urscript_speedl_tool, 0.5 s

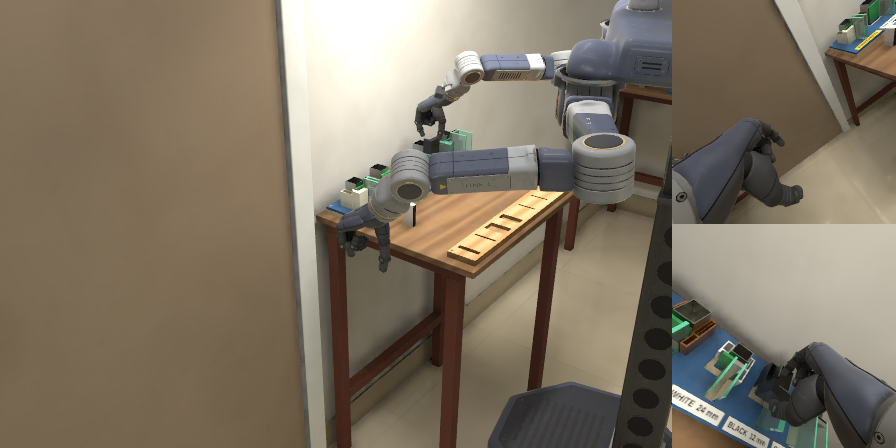R 244 747 1956, 5 100 5, -77 0 64, 23, tips 15 20 124, 15 74 125, 6 43 74, -10 41 64, -22 39 58. L 34 700 1192, 0 100 0, 72 0 -70, 43, tips 15 -7 125, 15 -86 125, 6 -43 74, -10 -40 66, -21 -39 59. Base. Camera 880, -2 46 89, 100 3 0

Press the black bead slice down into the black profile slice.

speedl(in_tool([0.007, -0.018, 0.057, 0.00, 0.00, 0.00]), a=5) # right
rq_move(192) # right
set_thumb([0.000, 0.000, 0.000]) # right
set_index([0.000, 0.000, 0.000]) # right
set_middle([0.000, 0.000, 0.000]) # right
set_ring([0.000, -0.002, 0.003]) # right
set_little([0.002, 0.000, 0.003]) # right
speedl(in_tool([0.000, 0.001, 0.000, 0.00, 0.00, 0.00]), a=5) # left
rq_move(140) # left
set_thumb([0.000, 0.000, 0.000]) # left
set_index([0.000, 0.000, 0.000]) # left
set_middle([0.000, 0.000, 0.000]) # left
set_ring([0.000, 0.000, 0.000]) # left
set_little([0.000, 0.000, 0.000]) # left
set_base([0.000, 0.000, 0.000])
